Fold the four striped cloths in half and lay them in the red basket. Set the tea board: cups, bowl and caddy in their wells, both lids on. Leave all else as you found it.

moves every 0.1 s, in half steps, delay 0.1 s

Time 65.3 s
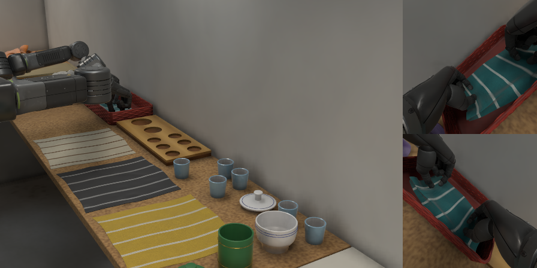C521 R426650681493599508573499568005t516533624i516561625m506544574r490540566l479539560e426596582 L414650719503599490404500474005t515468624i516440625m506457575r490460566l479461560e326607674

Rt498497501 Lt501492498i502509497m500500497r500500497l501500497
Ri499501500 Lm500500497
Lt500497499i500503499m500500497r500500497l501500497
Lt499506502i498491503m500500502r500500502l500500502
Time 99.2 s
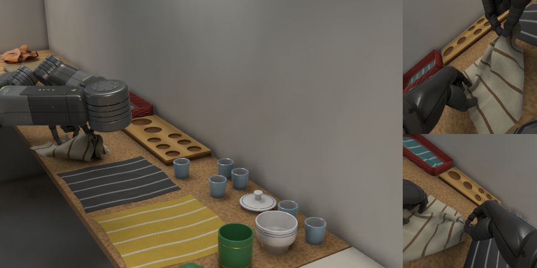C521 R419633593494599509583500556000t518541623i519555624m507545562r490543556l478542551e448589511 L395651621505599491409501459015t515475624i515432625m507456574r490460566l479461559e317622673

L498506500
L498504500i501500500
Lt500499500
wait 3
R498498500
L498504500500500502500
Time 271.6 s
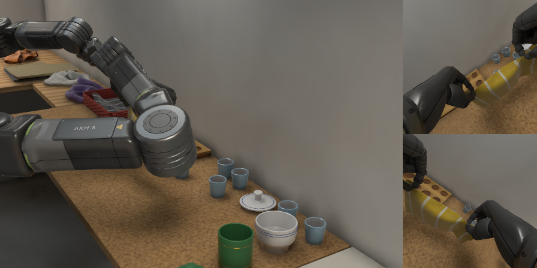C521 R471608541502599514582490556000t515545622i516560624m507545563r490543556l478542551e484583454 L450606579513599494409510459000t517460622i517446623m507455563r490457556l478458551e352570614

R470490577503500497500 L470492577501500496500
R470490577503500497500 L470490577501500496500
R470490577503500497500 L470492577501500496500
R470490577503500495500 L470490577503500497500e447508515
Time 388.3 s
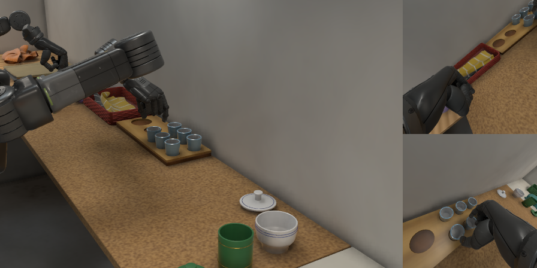C521 R464629611509598519589501455036t515512624i515582626m506544574r490540566l478539559e463567541 L374617689504599490406500467000t521456581i517452625m506457574r490460566l478461560e281588655

Rt500488501i504514501m499509530
Rt500481500i506517500m499537546
Rt500481498i506514498m501559538
Ri505510497m501544519
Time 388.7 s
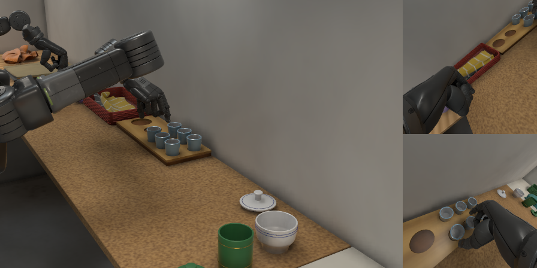C521 R464629611509598519589501455071t515496625i520598626m505565617r490540566l478539559e463567541 L374617689504599490406500467000t521456581i517452625m506457574r490460566l478461560e281588655

Ri503506498m501525502
Rm500511499
hold
R502498490
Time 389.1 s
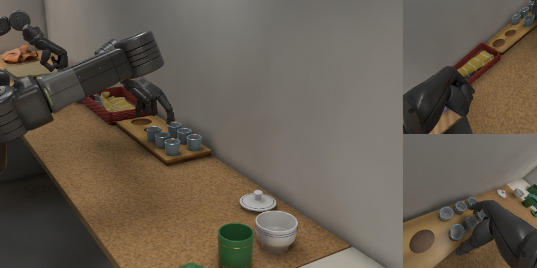C521 R464629611509598519589501455096t515488623i524606624m506604625r490540566l478539559e463567541 L374617689504599490406500467000t521456581i517452625m506457574r490460566l478461560e281588655

R512496476500498500500
R522492456498496500500
R535490434496496501500
R543490418495496503500
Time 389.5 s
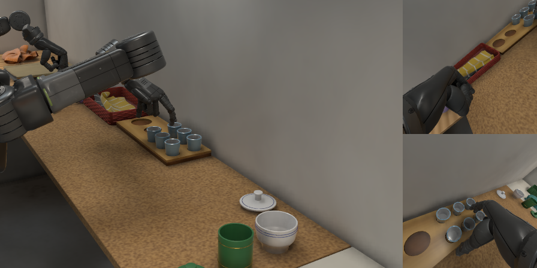C521 R468628604508598518590500457096t515488623i524606624m506606625r490540566l478539559e466566534 L374617689504599490406500467000t521456581i517452625m506457574r490460566l478461560e281588655

R549490411495496503500
R547490410496496501500
R547490410496496501500
R547492410496496501500
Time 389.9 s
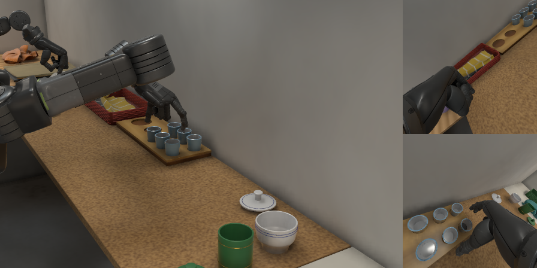C521 R476627589507599515591500459096t515488623i524606624m506606625r490540566l478539559e472566515 L374617689504599490406500467000t521456581i517452625m506457574r490460566l478461560e281588655

R547494410495496503500
R547494410496496501500e503506404
R547494412496496501500e498510407
R547494412496496501500e495516405
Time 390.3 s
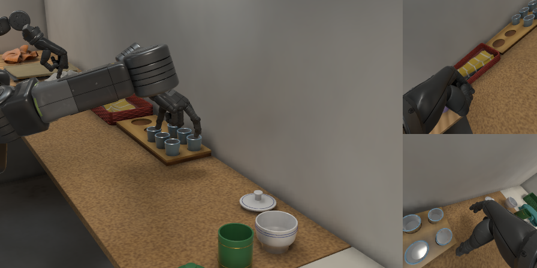C521 R485626572505599513592500462096t515488623i524606624m506606625r490540566l478539559e473568496 L374617689504599490406500467000t521456581i517452625m506457574r490460566l478461560e281588655

R547496410496496501500e490522408
R545496410496496501500
R545498412
R547498412498496502500
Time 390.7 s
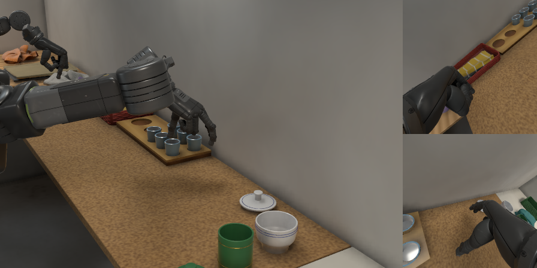C521 R496625552504599510594500465096t515488623i524606624m506606625r490540566l478539559e470573477 L374617689504599490406500467000t521456581i517452625m506457574r490460566l478461560e281588655

R547498410498496502500
R547498410496496499500
R545498410496496499500
R545500410
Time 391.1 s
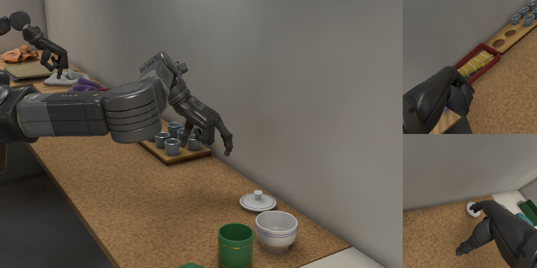C521 R505625535503600508595500467096t515488623i524606624m506606625r490540566l478539559e464581461 L374617689504599490406500467000t521456581i517452625m506457574r490460566l478461560e281588655

R545500410498496502500
R547500412498496502500
R547500412498496500500
R545502412498496500500
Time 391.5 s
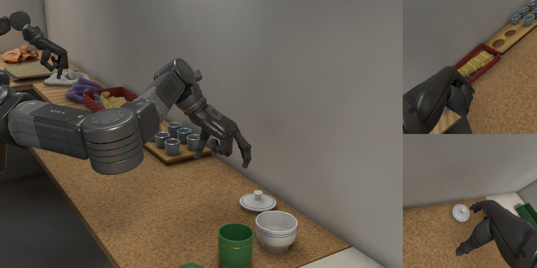C521 R513626520501600507595501470096t515488623i524606624m506606625r490540566l478539559e457589450 L374617689504599490406500467000t521456581i517452625m506457574r490460566l478461560e281588656

R543504411498496500500
R545502412498496500500
R545502412e470532477
R544502414498498500500e476532480
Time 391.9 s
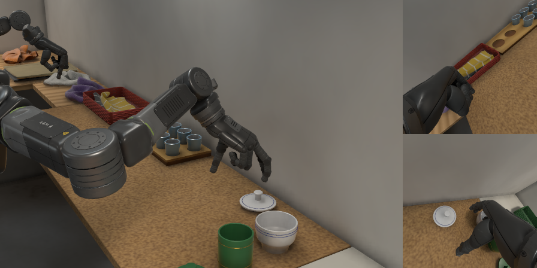C521 R522627503501600506596501473096t515488623i524606624m506606625r490540566l478539559e451595443 L375617689503599490406500467000t521456581i517452625m506457574r490460566l478461560e281588656

R544504416
R544508416
R544516416
R540520421
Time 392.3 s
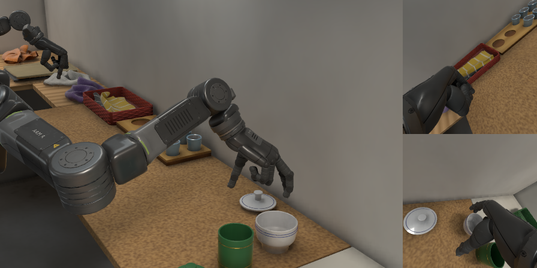C521 R531628486501600506596501473096t515488623i524606624m506606625r490540566l478539559e447599440 L375617689503599490406500467000t521456581i517452625m506457574r490460566l478461560e281588656

R533520438
R522514458e493510496
R509508479
hold
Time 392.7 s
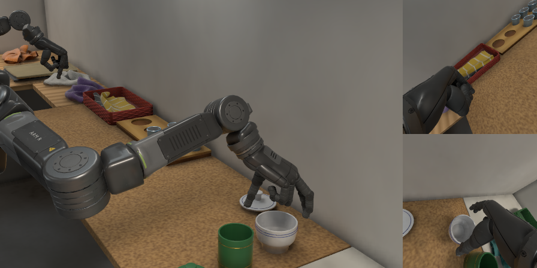C521 R537632475501600506596501473096t515488623i524606624m506606625r490540566l478539559e446601440 L375617689503599490406500467000t521456581i517452625m506457574r490460566l478461560e281588656

hold
hold
hold
hold
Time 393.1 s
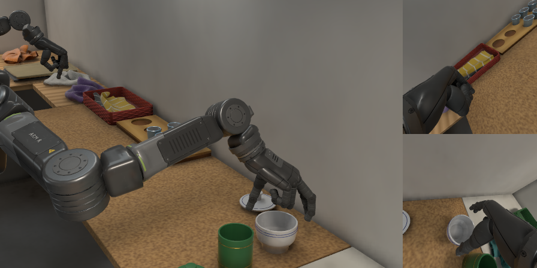C521 R537633475501600506596500473096t515488623i524606624m506606625r490540566l478539559e446601440 L375617689503599490406500467000t521456581i517452625m506457574r490460566l478461560e281588656

R498496502
R497496503
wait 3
R498500500
R498504500
